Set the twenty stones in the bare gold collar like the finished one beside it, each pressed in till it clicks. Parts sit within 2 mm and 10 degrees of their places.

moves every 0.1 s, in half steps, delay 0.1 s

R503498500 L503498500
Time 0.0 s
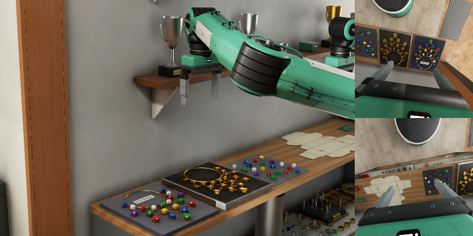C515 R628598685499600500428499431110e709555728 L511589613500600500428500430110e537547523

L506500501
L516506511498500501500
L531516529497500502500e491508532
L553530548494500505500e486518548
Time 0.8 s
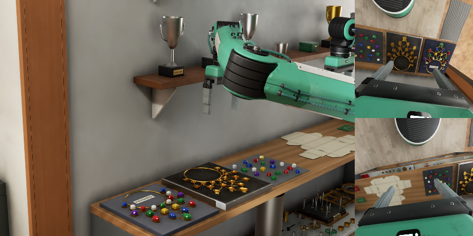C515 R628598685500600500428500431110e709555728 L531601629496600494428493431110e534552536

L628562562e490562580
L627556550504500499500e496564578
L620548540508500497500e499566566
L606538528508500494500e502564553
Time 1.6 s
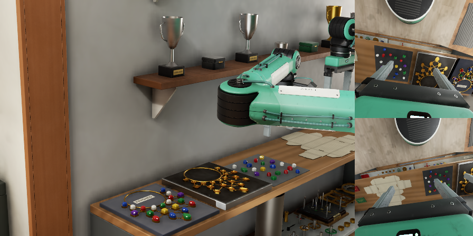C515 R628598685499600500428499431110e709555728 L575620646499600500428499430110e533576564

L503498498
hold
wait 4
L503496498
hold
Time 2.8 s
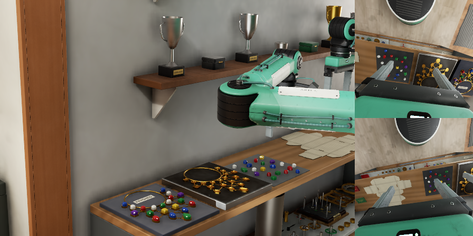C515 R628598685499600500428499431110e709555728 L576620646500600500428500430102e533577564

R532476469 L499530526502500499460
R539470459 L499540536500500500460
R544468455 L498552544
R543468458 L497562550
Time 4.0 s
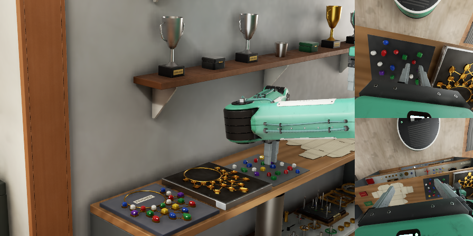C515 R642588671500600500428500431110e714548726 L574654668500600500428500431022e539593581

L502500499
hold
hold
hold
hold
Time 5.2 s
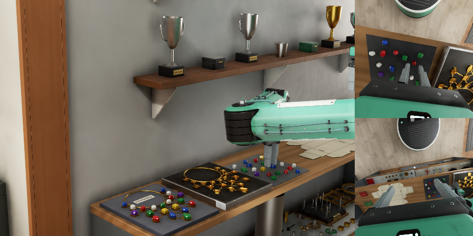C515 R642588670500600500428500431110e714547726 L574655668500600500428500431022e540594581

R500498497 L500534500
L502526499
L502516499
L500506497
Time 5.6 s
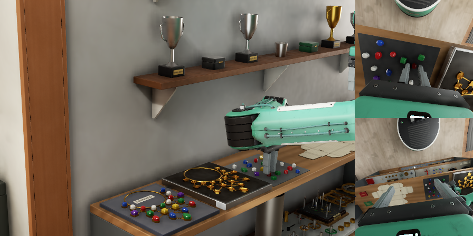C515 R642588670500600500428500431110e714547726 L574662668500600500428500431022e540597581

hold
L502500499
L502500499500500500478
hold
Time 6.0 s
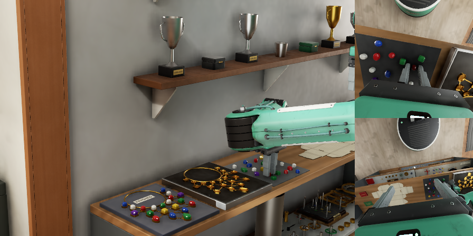C515 R642588670500600500428500431110e714547726 L574663668500600500428500431022e541598581

hold
hold
hold
hold
L498484497
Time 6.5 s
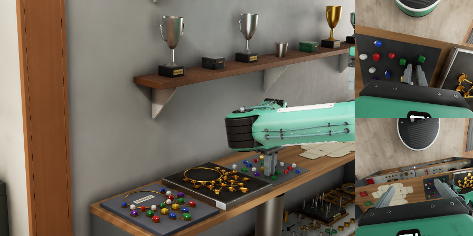C515 R642588670500600500428500431110e714547726 L574663668500600500428500431013e541598581

L494468495
L481456492
L468454487
L443462477e483474468
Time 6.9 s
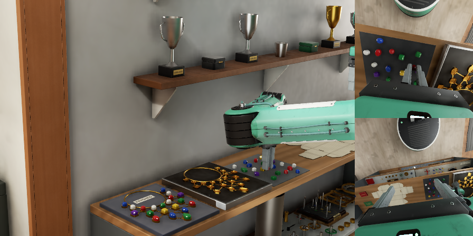C515 R642588670500600500428500431110e714547726 L571656667500600500428500431013e539595580

L424474472e482476459
L415486469
L415496466
L416502468
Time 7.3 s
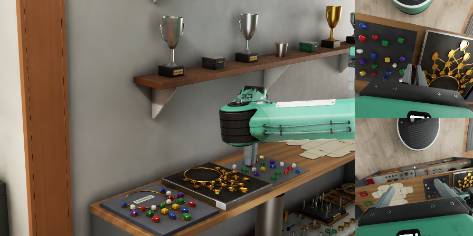C515 R642588670500600500428500431110e714547726 L554652661500600500428500431013e536591571

L424506472
L443506477
L461504484
L478500491
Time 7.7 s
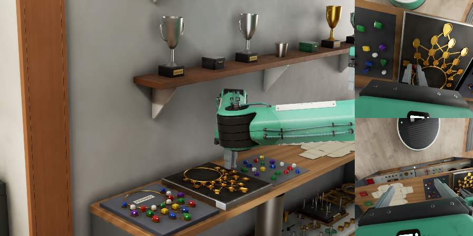C515 R642588670500600500428500431110e714547726 L539653656500600500428500431013e534591563

L492498496
L499498498
hold
hold
L502508499
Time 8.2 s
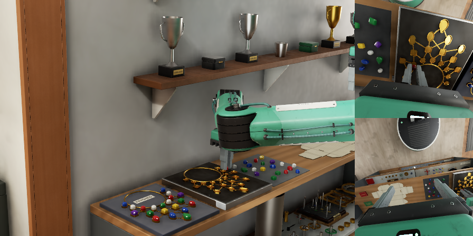C515 R642588670500600500428500431110e714547726 L537653655500600500428500431013e533591562

L504516499e501500504
L504516499e501500504
L502512499e502508503
L502514499
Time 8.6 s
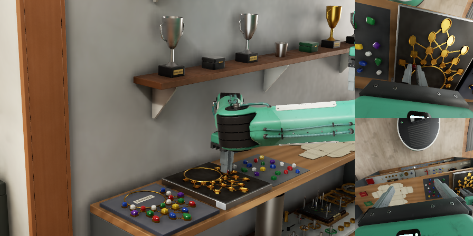C515 R642588670500600500428500431110e714548726 L537656655500600500428500431013e533591562

L502514499
L502514499
L502518499
hold
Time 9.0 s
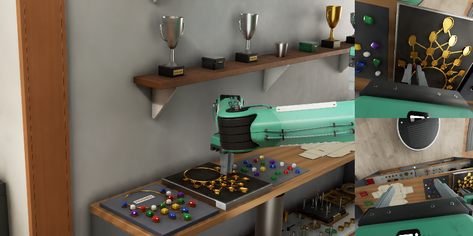C515 R642588670499600500428500431110e714547726 L537658655499600501428500431013e534592562

hold
hold
L502506499500500500510
L502500499500500500506
L502498499
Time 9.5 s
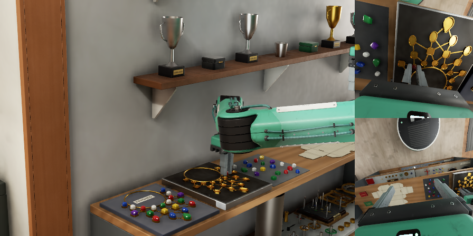C515 R642588670500600500428500431110e714547726 L537658655499600500428500431014e534592562

L504494499
hold
L502490499
L502484499
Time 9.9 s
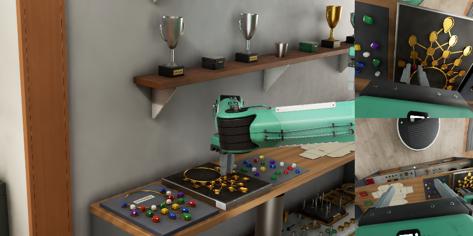C515 R642588670500600500428500431110e714547726 L537658655500600500428500431019e534592562

L502480499
L502484499
hold
hold
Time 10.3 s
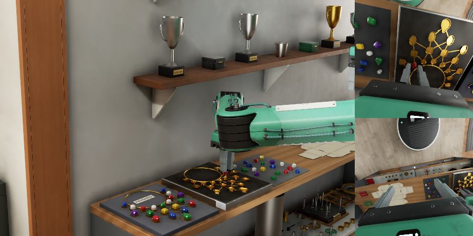C515 R642588670500600500428500431110e714547726 L537655655500600500428500431019e533591562

L500498497500500500481
hold
L502498499
hold
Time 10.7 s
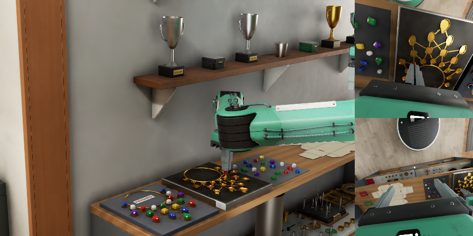C515 R642588670500600500428500431110e714547726 L537655655500600500428500431000e533591562

hold
L502504499
L502508499
L502512499
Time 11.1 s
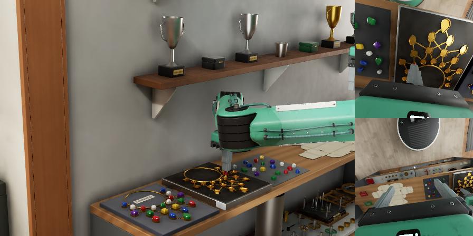C515 R642588670500600500428500431110e714547726 L537656655500600500428500431000e533591562

L502512499
L502518499
L500520497
L500520497
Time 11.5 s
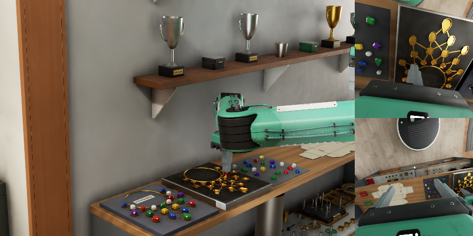C515 R642588670499600500428500431110e714547726 L537656655499600501428500431000e534592562

hold
hold
L500510497
L500500497
L500490497
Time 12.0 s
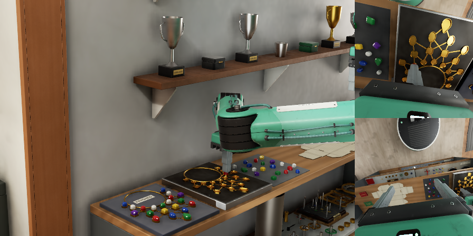C515 R642588670500600500428500431110e714548726 L537656655500600500428500431000e534592562

L502484503500500500522
L512482523e504490529
L520488547e511492554
L525494571e519500573
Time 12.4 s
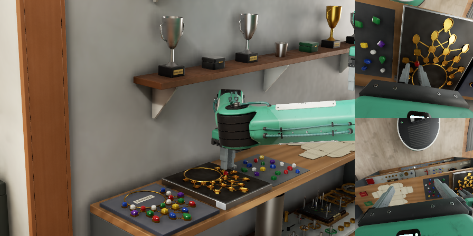C515 R642588670500600500428500431110e714547726 L539654659500600500428500431022e534591564

L529496583e527504587
L531502582e532506586
L528508574e534508579
L523508558e530506560
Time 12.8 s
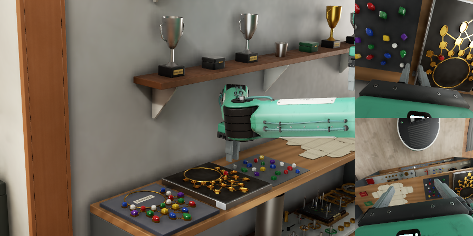C515 R642588670500600500428500431110e714547726 L545654677500600500428500431022e539591581

L515506541
L508502521
L503500508
hold
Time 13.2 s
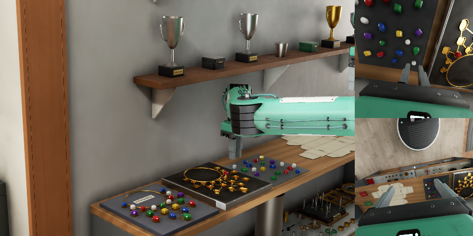C515 R642588670500600500428500431110e714547726 L547655685500600500428500431022e544592591

hold
hold
L502516496
L501532494
L499532496
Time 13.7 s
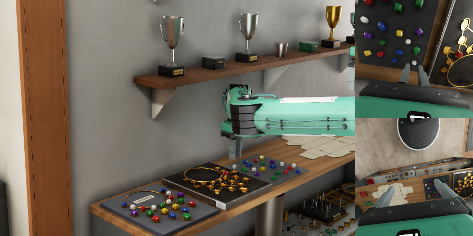C515 R642588670500600500428500431110e714547726 L547657685499600500428500431022e544592591

L500524497
L502516499
hold
L500500497
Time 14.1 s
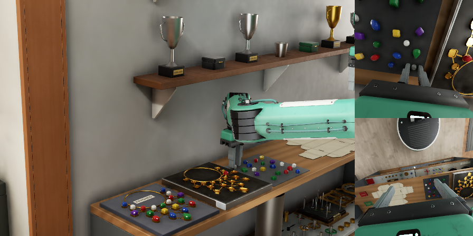C515 R642588670500600500428500431110e714547726 L547663685500600500428500431022e545596591

L500500497500500500478
hold
hold
hold
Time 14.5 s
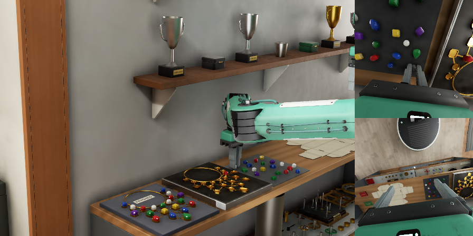C515 R642588670500600500428500431110e714547726 L547663684500600500428500431013e545596591

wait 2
L499486496
L497472492
L492460483
L487456472
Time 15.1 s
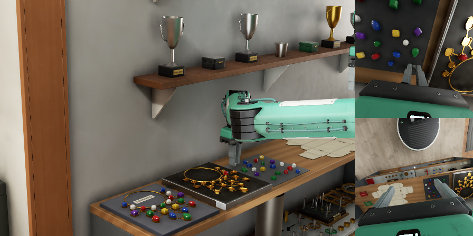C515 R642588670500600500428500431110e714547726 L547660683500600500428500431013e544595591

L477460452e476478458
L469470435e471482441
L465486433e475492439
L468502437e480502440
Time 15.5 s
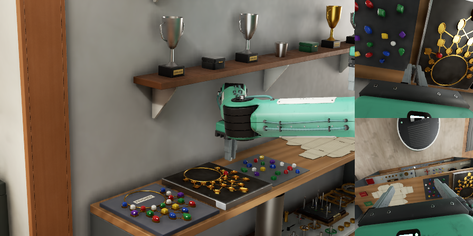C515 R642588670500600500428499431110e714547726 L541652673499600500428500431013e539590581

L475506449e487504455
L483504463500500500500e491502472
L490500480
L497498492
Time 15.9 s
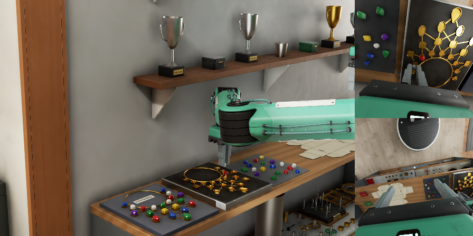C515 R642588670500600500428500431110e714548726 L536654663500600500428500431013e535590570

hold
hold
L502506499
L503516498
L503518498
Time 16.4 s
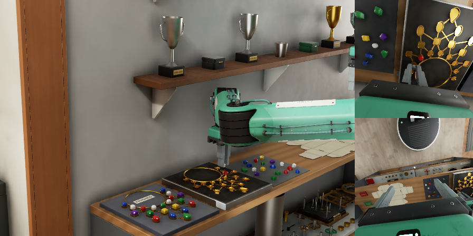C515 R642588670500600500428500431110e714547726 L535654662500600500428500431013e535590569

L502514499
L502514499
L502514499
L502516499
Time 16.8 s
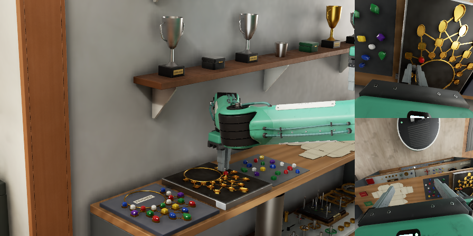C515 R642588670500600500428500431110e714547726 L535658662500600500428500431013e535592569

L502518499
L500518497
hold
hold
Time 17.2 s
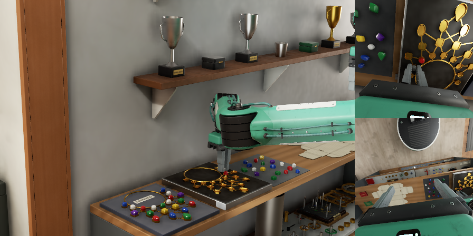C515 R642588670499600500428500431110e714548726 L535658662499600501428500431013e535593569

L502506499500500500510
L502500499500500500506
L504496499
L502492499
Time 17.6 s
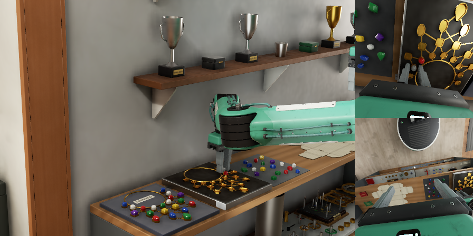C515 R642588670500600500428500431110e714548726 L535659662500600500428500431019e535593569

L502492499
L502492499
L502486499
L502480499
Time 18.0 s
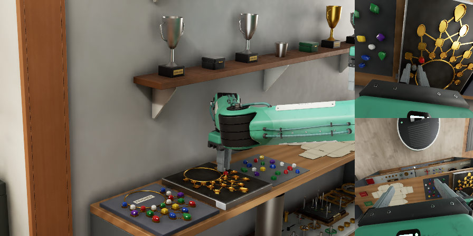C515 R642588670500600500428500431110e714547726 L536658662500600501428500431019e535592569

L500484497
L500492497
hold
L502498499500500500481
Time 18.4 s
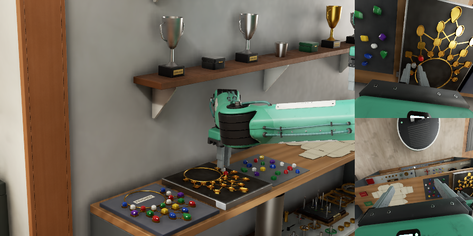C515 R642588670500600500428500431110e714547726 L535655662500600501428500431019e535591569

hold
hold
hold
hold
